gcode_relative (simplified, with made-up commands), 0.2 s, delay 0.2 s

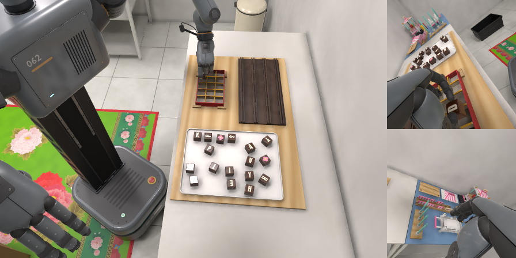R 460 -258 456, 1 -1 -100, 100 0 1, 96, tips 17 -13 122, 29 106 123, 6 107 125, -18 107 121. L 272 458 68, 1 1 -100, -62 78 0, 11, tips 17 -26 108, 25 -64 110, 6 -44 67, -13 -41 60. Camera 731 -229 890, -34 44 -83, 82 57 -3

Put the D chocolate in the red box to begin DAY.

T1 G91 G1 X0.0 Y-0.1 Z0.0
T2 G91 G1 X0.1 Y-0.2 Z-0.4 A0.0 B0.0 C0.0 S0.0
